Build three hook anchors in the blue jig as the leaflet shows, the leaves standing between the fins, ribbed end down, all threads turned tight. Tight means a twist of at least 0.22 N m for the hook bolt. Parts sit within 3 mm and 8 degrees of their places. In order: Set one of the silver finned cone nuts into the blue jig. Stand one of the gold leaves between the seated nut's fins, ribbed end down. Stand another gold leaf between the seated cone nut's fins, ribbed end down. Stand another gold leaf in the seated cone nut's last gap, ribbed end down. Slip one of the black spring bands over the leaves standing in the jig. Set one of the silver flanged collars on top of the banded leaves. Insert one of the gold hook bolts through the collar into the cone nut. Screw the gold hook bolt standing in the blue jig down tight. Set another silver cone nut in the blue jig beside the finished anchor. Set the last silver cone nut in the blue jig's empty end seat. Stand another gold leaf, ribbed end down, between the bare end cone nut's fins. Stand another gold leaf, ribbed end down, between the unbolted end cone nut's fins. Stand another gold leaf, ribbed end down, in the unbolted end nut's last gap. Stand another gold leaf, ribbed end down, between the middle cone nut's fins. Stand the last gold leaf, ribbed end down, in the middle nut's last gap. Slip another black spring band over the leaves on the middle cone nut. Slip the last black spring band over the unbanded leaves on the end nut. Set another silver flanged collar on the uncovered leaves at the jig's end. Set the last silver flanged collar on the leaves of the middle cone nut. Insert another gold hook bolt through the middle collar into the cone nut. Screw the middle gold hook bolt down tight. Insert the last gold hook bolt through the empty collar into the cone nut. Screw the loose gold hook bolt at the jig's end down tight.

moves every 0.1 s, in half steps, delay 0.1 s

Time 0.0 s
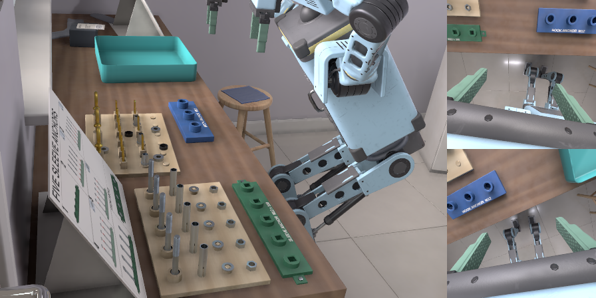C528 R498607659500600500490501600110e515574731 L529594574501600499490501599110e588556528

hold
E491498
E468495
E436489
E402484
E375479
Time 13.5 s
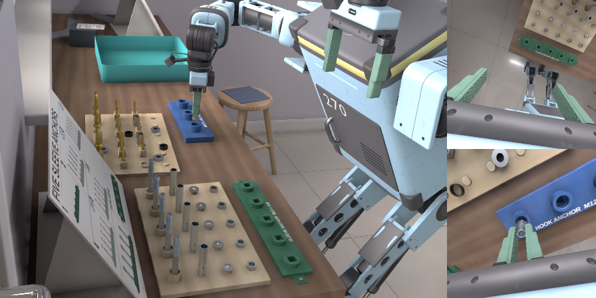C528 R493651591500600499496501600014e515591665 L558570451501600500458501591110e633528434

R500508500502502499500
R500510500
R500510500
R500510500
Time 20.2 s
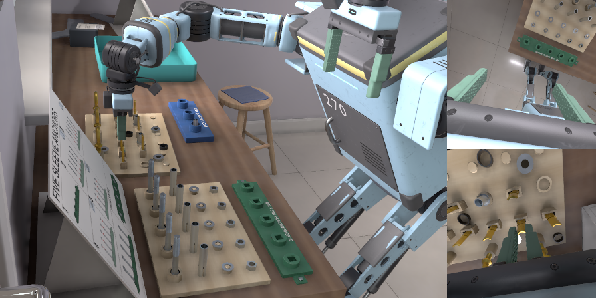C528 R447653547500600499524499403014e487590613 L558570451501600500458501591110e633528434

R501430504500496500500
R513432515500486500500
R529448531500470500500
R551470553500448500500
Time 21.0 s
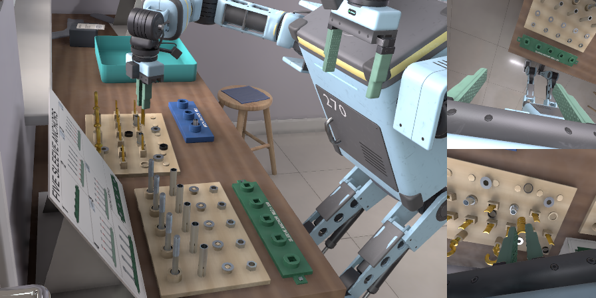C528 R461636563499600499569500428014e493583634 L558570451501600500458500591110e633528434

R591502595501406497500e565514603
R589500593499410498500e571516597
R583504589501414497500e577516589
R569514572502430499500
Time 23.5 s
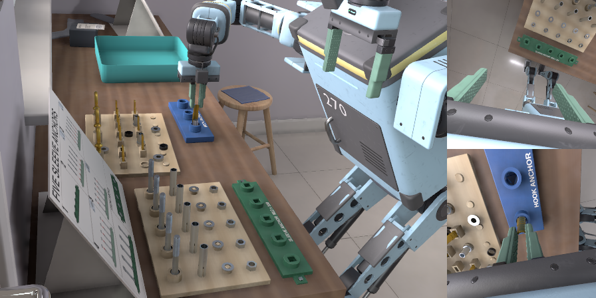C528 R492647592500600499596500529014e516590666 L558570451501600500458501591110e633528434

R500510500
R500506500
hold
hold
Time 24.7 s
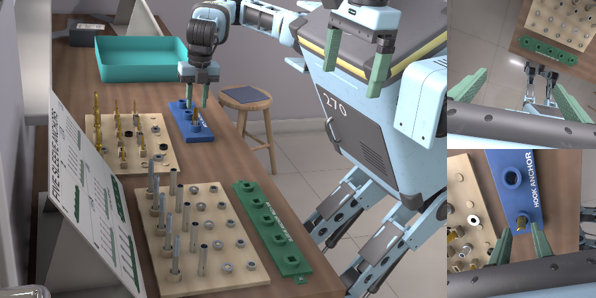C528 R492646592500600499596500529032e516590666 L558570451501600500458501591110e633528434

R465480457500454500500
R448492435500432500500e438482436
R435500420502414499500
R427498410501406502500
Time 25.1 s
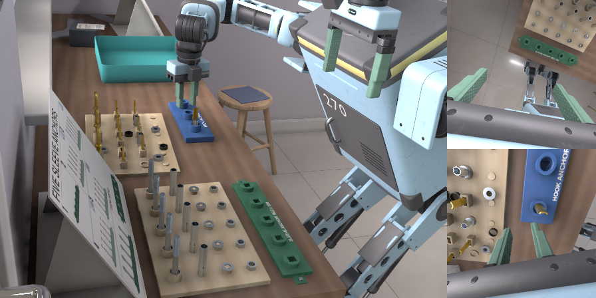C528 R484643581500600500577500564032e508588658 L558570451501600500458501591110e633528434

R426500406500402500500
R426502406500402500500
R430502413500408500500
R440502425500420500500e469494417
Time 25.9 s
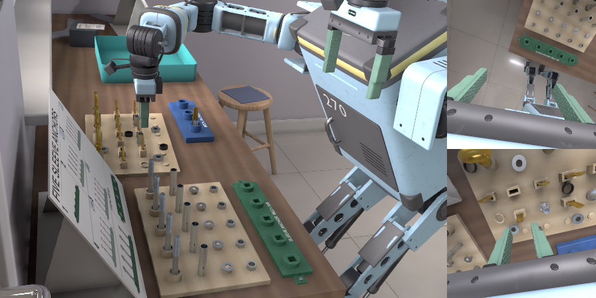C528 R460645551501600500477500597032e489587622 L558571451501600500458501591110e633528434

hold
hold
hold
R500506500
R499516498
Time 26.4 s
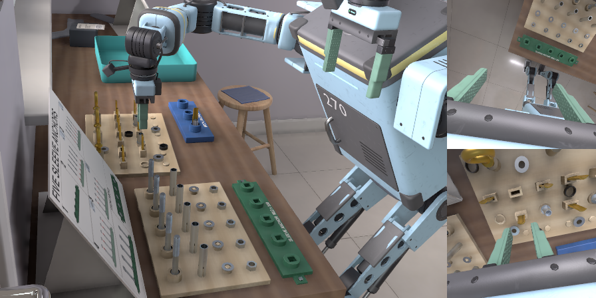C528 R460645550500600500476500597032e489587622 L558570451501600500458501591110e633528434

R499530498
R500538500
R501534502
R500522500
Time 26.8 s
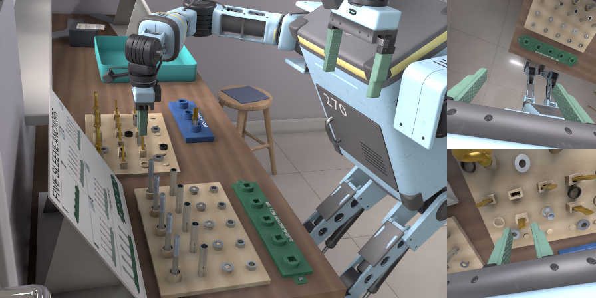C528 R460650550500600500476500597032e489590621 L558570451501600500458501591110e633528434

R500512500
R500506500500500500468
R500502500
hold
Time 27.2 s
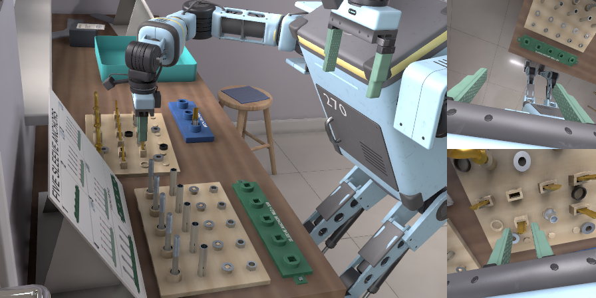C528 R459654550500600500476500597027e489592621 L558570451501600500458501591110e633528434

hold
R500498500
R500486500
R501468502
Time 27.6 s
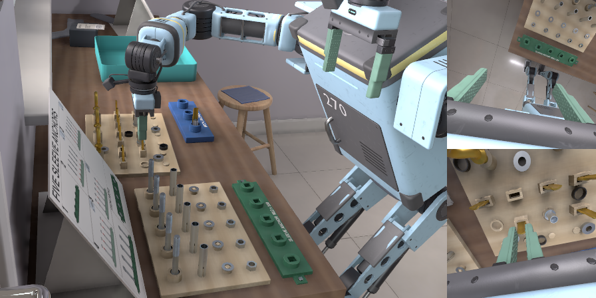C528 R459654550500600500476500597014e489592621 L558570451501600500458501591110e633528434

R509442508500504500500
R519424519500508500500
R541418542500514500500
R563428566500522500500e529466577
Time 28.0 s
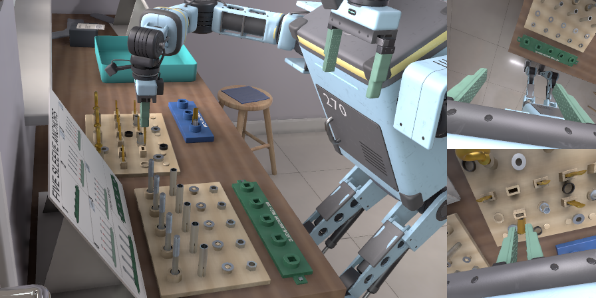C528 R461643552500600500479500598014e490587624 L558570451501600500458501591110e633528434

R581452583500528500500e539480595
R591478593499532498500e551494601 Le500502500
R594494598501534497500e560506603
R592498597502534499500e567512598
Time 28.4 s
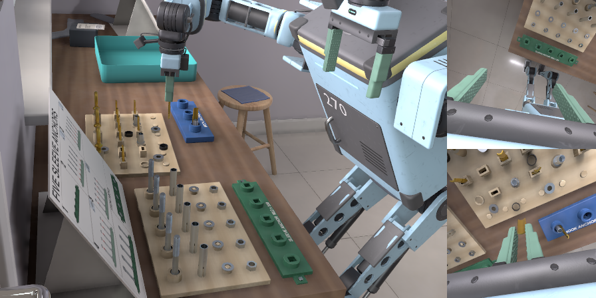C528 R477632569499600499498501600014e498583643 L558570451501600500458501591110e633528434

R582500585500530500500e569514585
R568502568499524498500e561514567
R544506545501516497500e540512540
R522514522502508499500e521508520
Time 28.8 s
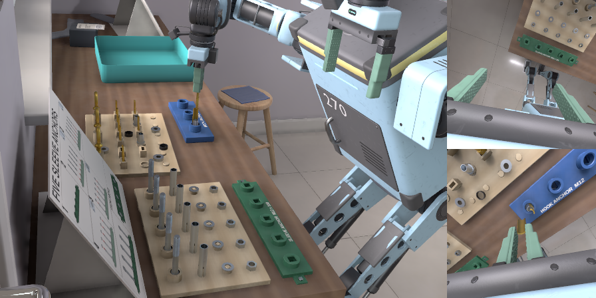C528 R494632587499600500519501598014e512585662 L558570451501600500458501591110e633528434

R509534508e509508510
R503548501
R500546500
R500534500
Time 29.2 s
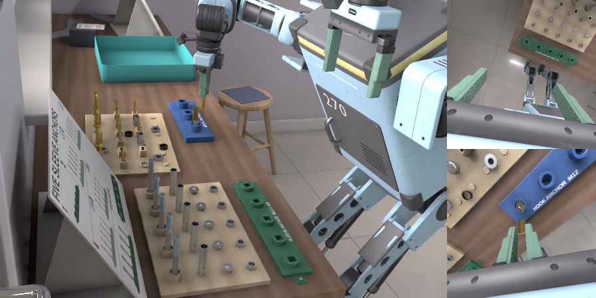C528 R497638590499600501523500597014e515587665 L558570451501600500458501591110e633528434

R500518500
hold
hold
hold
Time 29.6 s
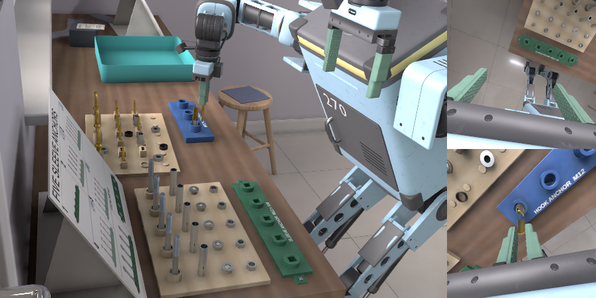C528 R497643590499600500523500597014e515589665 L558570451501600500458501591110e633528434

R498500501
R494504502
R492506502499502498500
R492508501
R492508501
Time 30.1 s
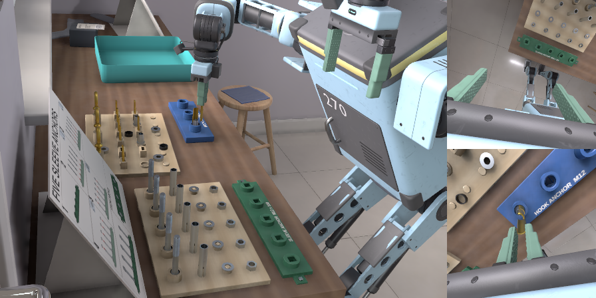C528 R496643590500600500524500597014e515589665 L558570451501600500458501591110e633528434

R492506502
R492506502
R494510502
R498510501
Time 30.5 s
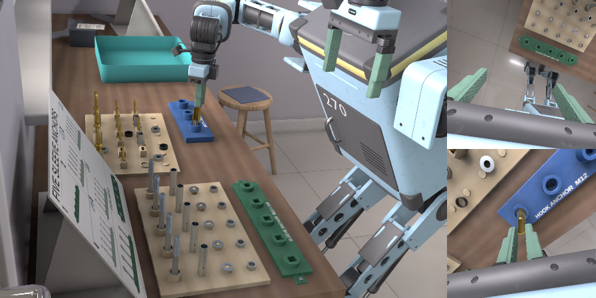C528 R495645590500600500524500597014e515589665 L558570451501600500458501591110e633528434

R500508500
R500508500
R500508500
hold
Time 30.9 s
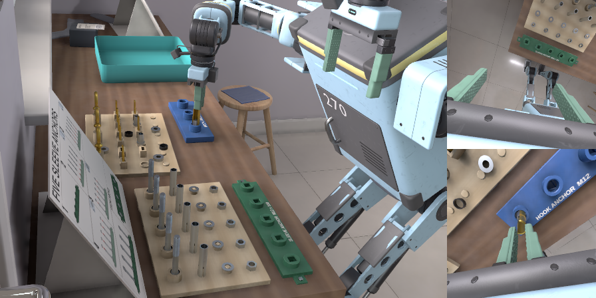C528 R494647591500600500524500597014e515590665 L558570451501600500458501591110e633528434

R500502500
hold
hold
R500500500500500500511
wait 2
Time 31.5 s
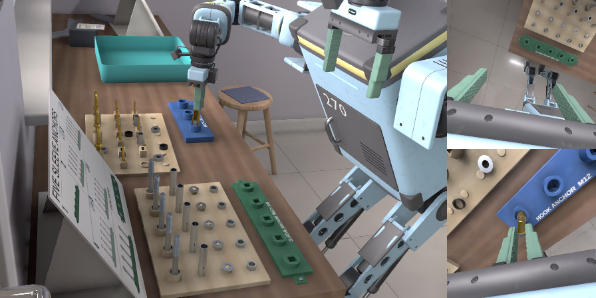C528 R494648591500600500524500597015e515590665 L558570451501600500458501591110e633528434

hold
R500498500500500500507
R497488497500498500500
R493476492
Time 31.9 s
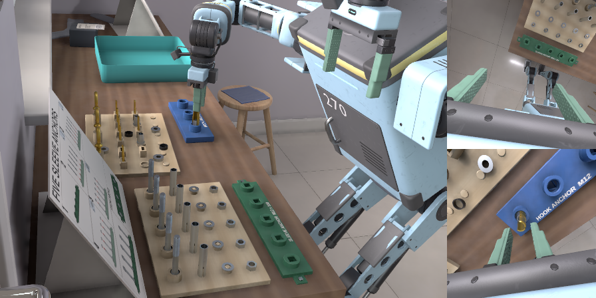C528 R494647591500600500524500597032e515590665 L558570451501600500458501591110e633528434

R481476474500494500500
R464484455500488500500
R445494432499484498500e439486433
R430498413500480500500e431484415
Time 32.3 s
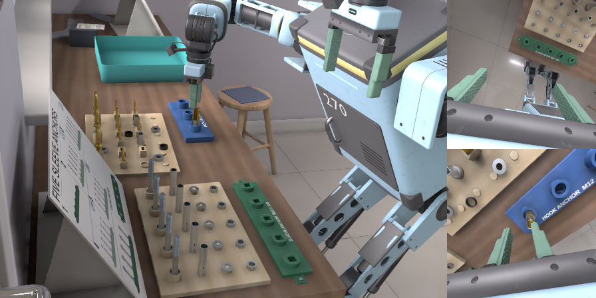C528 R490643585500600500519500598032e510589660 L558570451501600500458501591110e633528434

R423500403500476500500e430490401
R422500401500476500500e440492399
R420500402498476501500
R420500400499476503500
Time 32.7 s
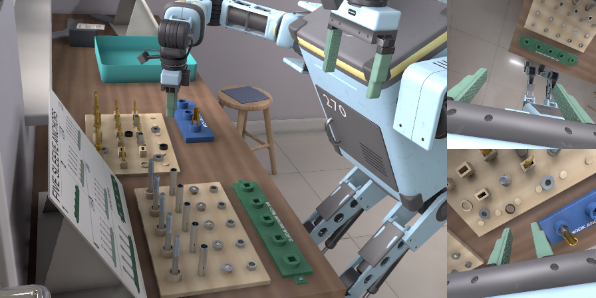C528 R475643566501600500503500600032e496586639 L558570451501600500458501591110e633528434

R422506401501476502500
R423500403499476503500
R431500417499478503500
R445502432501482502500
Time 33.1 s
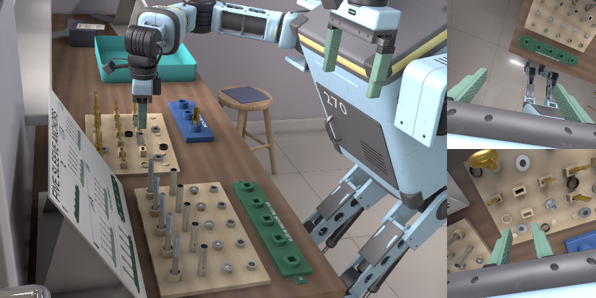C528 R458643544501600500485500599032e488587615 L558570451501600500458501591110e633527434

R463508455500488500500
R480514477
R489510493499498503500
R496504499
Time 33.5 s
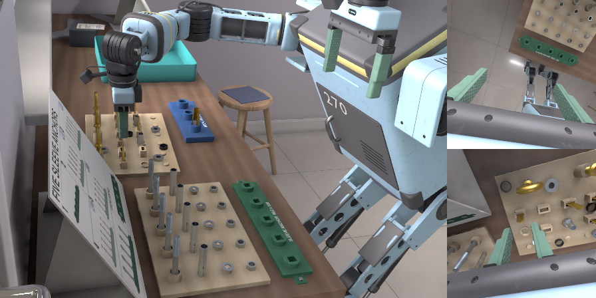C528 R450644534501600500476500597032e487588601 L558570451501600500458501591110e633527434

hold
hold
R502508499
R502518499499502498500
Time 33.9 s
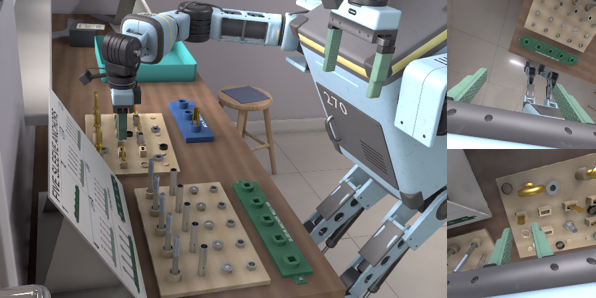C528 R449645533500600500475500597032e487588601 L558570451501600500458501591110e633527434

R502530499
R502538499
R500534500
R500524500
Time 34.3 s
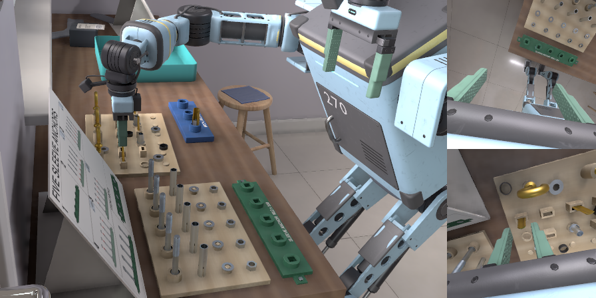C528 R450651533501600499476501597032e487591601 L558570451501600500458501591110e633527434

R500512500
R500504500500500500468
R500502500
hold
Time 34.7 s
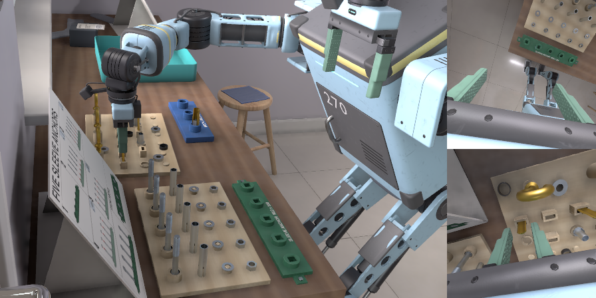C528 R450654533501600499476501597032e487593601 L558570451501600500458501591110e633527434

hold
hold
hold
R500496500
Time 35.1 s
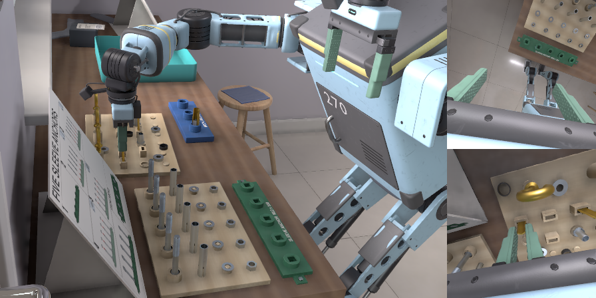C528 R450654533501600499476501597015e487593601 L558570451501600500458501591110e633527434

R500484500
R501466502
R504442507500508500500
R511422515500522500500
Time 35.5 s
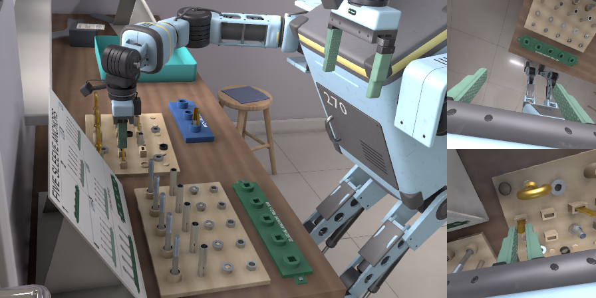C528 R450651533501600499476501597014e487591601 L558570451501600500458501591110e633527434

R525418532500546500500
R537430549500568500500
R546456565500586500500e510474579
R552480571500596500500e515480587
